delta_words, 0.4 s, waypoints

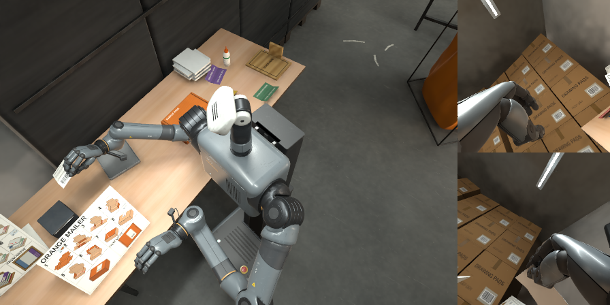R -636 1022 536, -58 25 -78, -15 -97 -20, 0, tips 17 42 123, 24 53 125, 6 52 124, -13 51 120. L -325 1066 213, -58 50 -64, 35 86 36, 31, tips 17 -23 124, 26 -71 125, 6 -70 125, -15 -71 121. Base. Camera 2237, -3 86 51, 100 4 0

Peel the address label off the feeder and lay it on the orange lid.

R right 2 up 1 away 2 tipaway 0t504525488i499482492m500492496r500497499 L right 2 up 1 away 2 tipaway 0t500500500i500500500m500499499r500500500 B394500500
